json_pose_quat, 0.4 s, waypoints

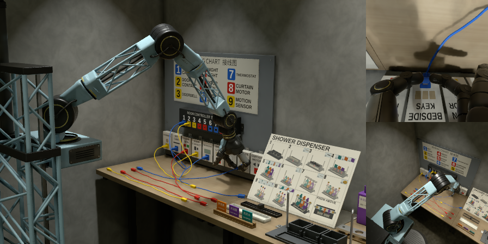R 819 -284 73, 40 2 -92, 5 100 4, 11, tips 0 -19 157, 30 121 160, 0 15 160, -30 125 156. Base. Camera -884 -1632 700, 69 70 -18, 71 -70 0
{"arm": {"position": [0.819, -0.284, 0.073], "rotation": [0.202, 0.027, 0.979, 0.017], "gripper": 0.011, "thumb": [0.000, -0.019, 0.157], "index": [0.030, 0.121, 0.160], "middle": [0.000, 0.015, 0.160], "ring": [-0.030, 0.125, 0.156]}, "base": [0.000, 0.000, 0.000]}

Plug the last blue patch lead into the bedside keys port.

{"arm": {"position": [0.822, -0.286, 0.073], "rotation": [0.209, 0.022, 0.978, 0.017], "gripper": 0.000, "thumb": [0.000, -0.012, 0.154], "index": [0.030, 0.126, 0.156], "middle": [0.000, 0.003, 0.153], "ring": [-0.030, 0.125, 0.157]}}
